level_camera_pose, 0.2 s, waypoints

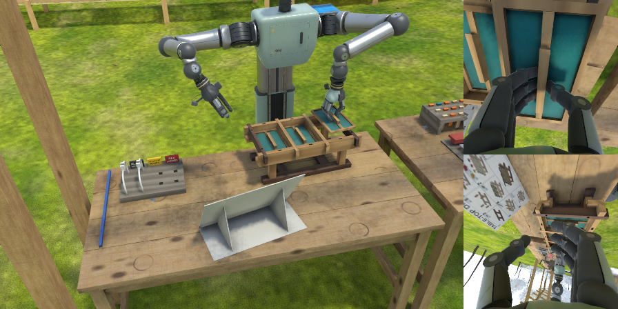R -76 871 1512, 55 81 -18, -10 28 95, 34, tips 0 -27 145, 23 25 147, 0 25 147, -23 25 147. L 435 1003 1669, -4 100 -1, 96 4 26, 7, tips 0 15 144, 23 -11 146, 0 -11 147, -23 -11 146. Base. Camera 1251, -3 59 81, 100 6 0
R481718628555581482490528595034t500500500i500500500m500500500r500500500 L609751667496600499596504526007t500500500i500500500m500500500r500500500 B500500500

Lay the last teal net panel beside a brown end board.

R481717629555581481490528595034i500499500 L609750668496600499596504526000t500473485i500516493m500518491r500515493
